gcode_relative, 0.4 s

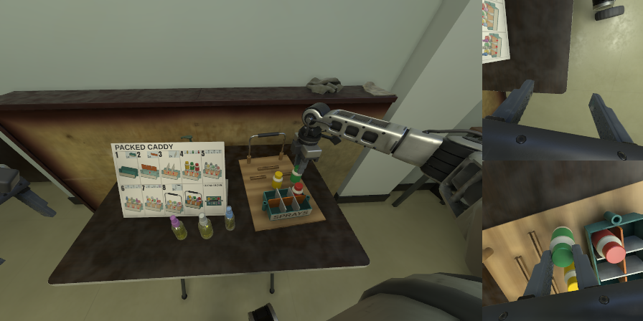R 462 -375 109, 0 0 -100, -97 23 0, 27. L 370 301 241, 0 0 -100, -90 44 0, 75. Base. Head -19 41. Camera 120 -28 527, 71 -25 -66, -33 -95 0

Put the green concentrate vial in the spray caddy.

T1 G91 G1 X-17.3 Y26.5 Z69.2 A0.0 B0.0 C0.0 S0.9
